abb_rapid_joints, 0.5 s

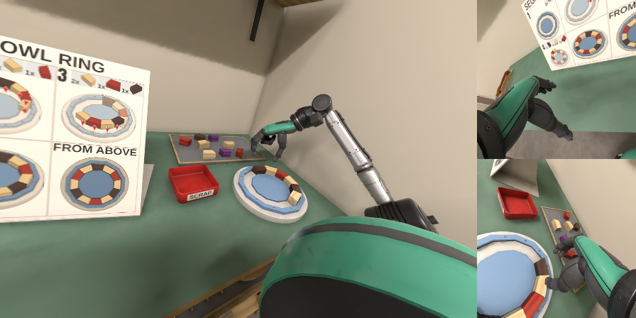R joints -42 68 91 100 104 -90 -29, 387 -545 88, -1 2 -100, 93 37 0, 55, tips 15 12 124, 24 82 125, 6 82 125, -10 40 64, -22 40 57. L joints 94 50 -40 137 72 -115 69, 433 148 124, 1 0 -100, -100 0 -1, 96, tips 15 12 123, 21 -106 124, 4 -106 125, -13 -107 122, -28 -104 102. Torso joints 111. Base. Head -52 18. Camera 200 -74 314, 45 -75 -48, -75 -61 25
T_ROB_R: MoveAbsJ [-41.6,68.2,91.1,99.8,104.4,-89.8,-29.5], vmax, fine, tool0;
T_ROB_R: g_MoveTo 55.4;
T_ROB_R: Set_thumb [15.2,11.6,124.0];
T_ROB_R: Set_index [23.6,81.9,125.3];
T_ROB_R: Set_middle [6.3,82.0,125.4];
T_ROB_R: Set_ring [-10.0,40.1,63.7];
T_ROB_R: Set_little [-22.1,40.0,57.5];
T_ROB_L: MoveAbsJ [94.3,50.4,-40.4,137.1,72.3,-115.0,69.1], vmax, fine, tool0;
T_ROB_L: g_MoveTo 96.0;
T_ROB_L: Set_thumb [15.1,12.0,123.1];
T_ROB_L: Set_index [21.1,-105.7,124.2];
T_ROB_L: Set_middle [4.0,-106.2,125.3];
T_ROB_L: Set_ring [-12.5,-106.9,121.5];
T_ROB_L: Set_little [-28.1,-104.4,102.2];
Set_torso [111.4];
Set_base [0.0,0.0,0.0];
Set_head [-52.3,18.1];

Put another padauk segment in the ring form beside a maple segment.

T_ROB_R: MoveAbsJ [-43.8,93.9,79.1,65.9,115.1,-84.6,-53.2], vmax, fine, tool0;
T_ROB_R: g_MoveTo 55.2;
T_ROB_R: Set_thumb [15.2,11.8,124.0];
T_ROB_R: Set_index [23.6,81.3,125.2];
T_ROB_R: Set_middle [6.3,81.9,125.3];
T_ROB_R: Set_ring [-10.0,40.1,65.7];
T_ROB_R: Set_little [-21.2,39.3,59.1];
T_ROB_L: MoveAbsJ [94.4,50.4,-40.4,137.1,72.4,-115.1,69.2], vmax, fine, tool0;
